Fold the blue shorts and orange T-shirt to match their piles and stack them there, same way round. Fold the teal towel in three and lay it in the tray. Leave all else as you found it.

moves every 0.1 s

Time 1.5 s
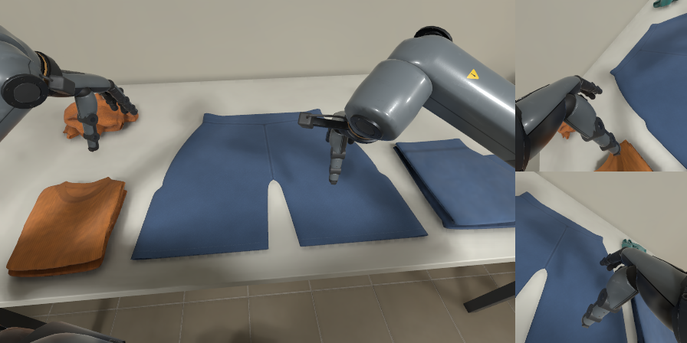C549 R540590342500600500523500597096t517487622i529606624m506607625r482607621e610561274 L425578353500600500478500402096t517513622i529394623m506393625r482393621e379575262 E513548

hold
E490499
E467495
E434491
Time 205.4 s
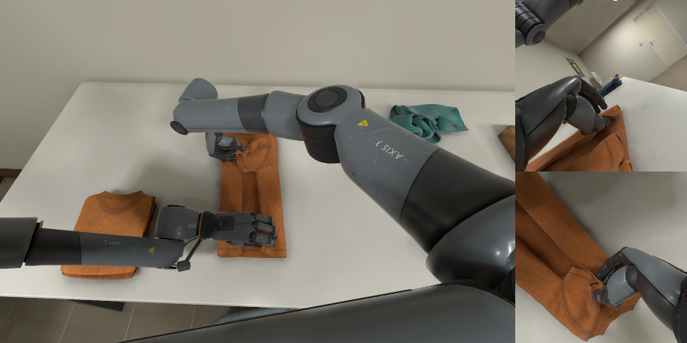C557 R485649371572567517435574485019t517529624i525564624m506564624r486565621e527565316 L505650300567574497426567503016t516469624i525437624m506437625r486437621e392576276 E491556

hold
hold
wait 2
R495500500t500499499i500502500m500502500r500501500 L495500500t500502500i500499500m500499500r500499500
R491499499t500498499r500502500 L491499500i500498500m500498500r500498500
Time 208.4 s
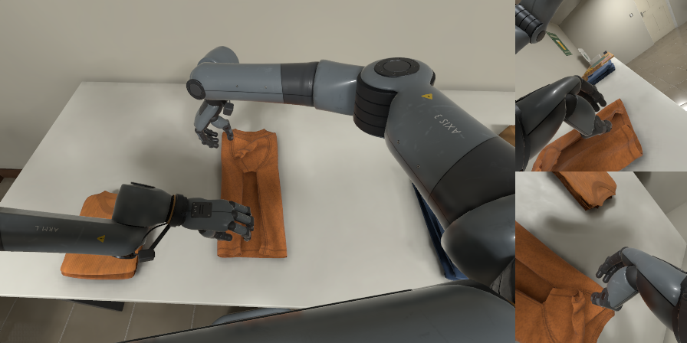C557 R475636371537593505408538494030t516523623i526570624m506570624r485570621e547558322 L488638301540592500408540497029t517476624i526430624m506430625r485430621e383551273 E491556

R511501498502509508500 L499499499498492503500
R511500499503510509500 L498500499498491504500
R511501499503510509500e531499498 L497500499499491504500
R511502499503510509500 L498500499498491503500
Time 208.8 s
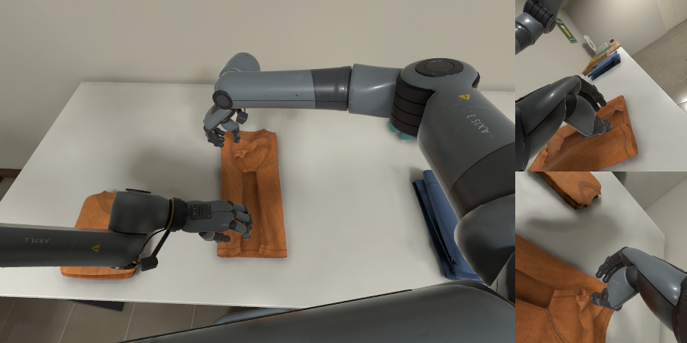C557 R479636371527596505404526508030t516523623i526570624m506570624r485570621e561558322 L487638301535593503408535485029t517476624i526430624m506430625r485430621e380553267 E491556

R511502498503511509500 L498500500498490503500
R512503498503511509500 L498499500498490504500
R511503499503511509500 L498500499498490504500
R510503499503511510500 L498500499498490504500
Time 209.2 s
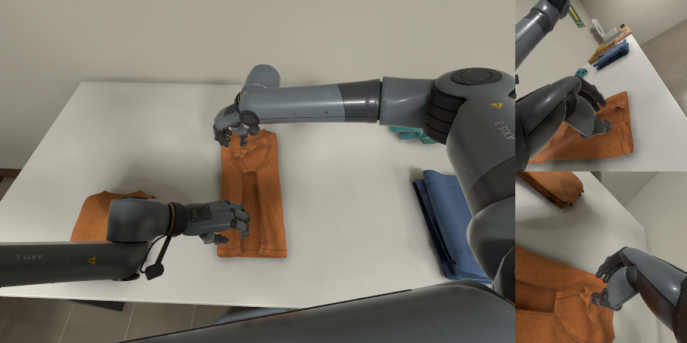C557 R484637370512599506404510527030t516523623i526570624m506570624r485570621e573560319 L486638301529596504410529468029t517476624i526430624m506430625r485430621e377558260 E491556

R509504498503511510500 L497500500498489504500
R508504498503512510500 L497499500498489504500
R507504498503512510500 L497500500498490505500
R507504498503512510500 L498500500498490505500
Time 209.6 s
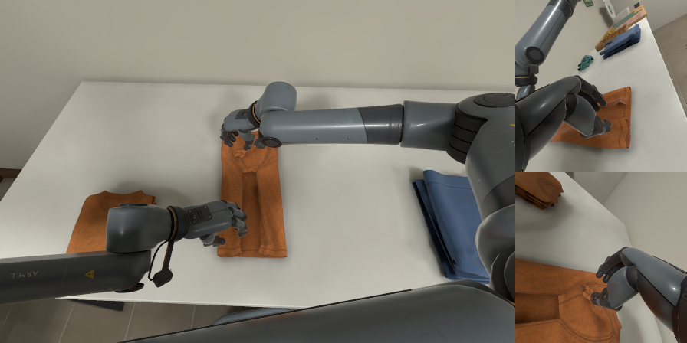C557 R487638369499600510410494544030t516523623i526570624m506570624r485570621e583566314 L484638301522597505415522453029t517476624i526430624m506430625r485430621e376564254 E491556

R506505498503511510500 L498500500498489504500
R505505499503510509500 L497500499497489504500
R504505499503509508500 L497501499497488505500
R502506499503507506500 L498502500497487505500
